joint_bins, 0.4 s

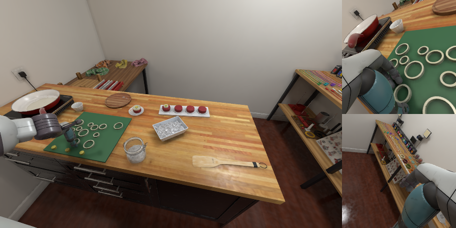R joints 125 102 -82 129 69 -102 65, 422 -585 1307, 0 0 -100, 69 -72 0, 119, tips 21 -14 152, 30 130 154, 6 130 155. L joints 72 95 -87 117 37 -61 96, 484 640 930, 0 0 -100, -62 -79 0, 47, tips 21 -24 153, 30 -92 154, 5 -91 155. Torso joints 539. Base. Head 12 41. Camera 148 17 1525, 74 15 -66, 20 -98 0

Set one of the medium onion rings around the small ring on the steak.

128 128 128 128 128 128 128 255 128 128 128 128 128 128 128 128 128 128 128 128 128 128 128 128 77 128 124 128 128 133 128 128 134 128 128 128 128 128 128 128
